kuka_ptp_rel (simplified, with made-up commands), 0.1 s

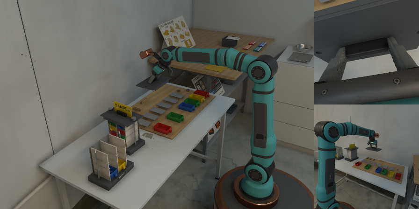R joints 25 2 95 2 50 -4, 731 -313 263, 49 -20 -85, 38 93 -1, 70. Base. Camera 350 1400 1045, 18 -86 -48, -98 -20 -2

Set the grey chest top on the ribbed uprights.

PTP_REL {A1 -2.20, A2 -0.40, A3 -0.20, A4 -1.47, A5 0.62, A6 2.77}
GRIP(61.0)
